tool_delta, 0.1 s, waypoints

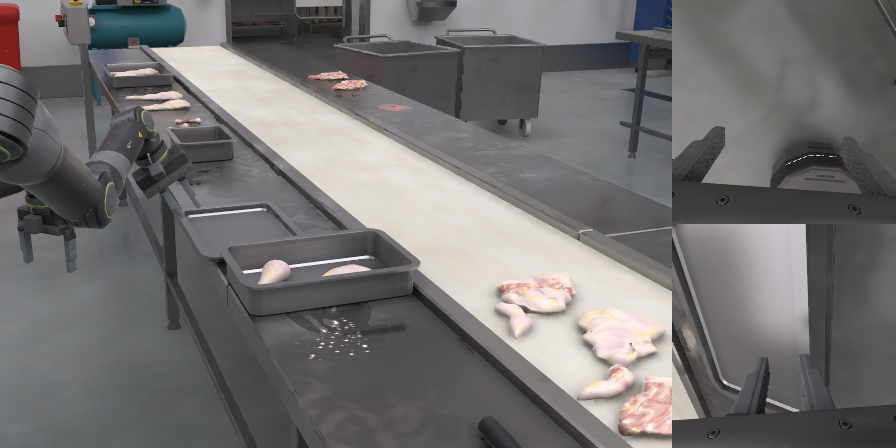R -300 531 1662, 42 86 30, -82 50 -29, 28. L -614 673 1713, 0 100 0, 91 0 -42, 110. Camera 1455, 0 32 95, 100 -1 0

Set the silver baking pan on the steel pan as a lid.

R500501500500500500500 L500500499500500500500
